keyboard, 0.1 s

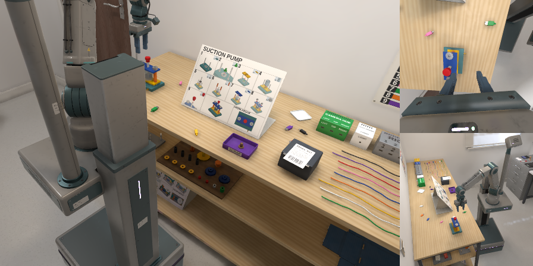R -238 524 1285, -1 100 -1, -43 -1 -90, 48. Base. Camera 751, 4 62 79, 100 -7 0

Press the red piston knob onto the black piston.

esc
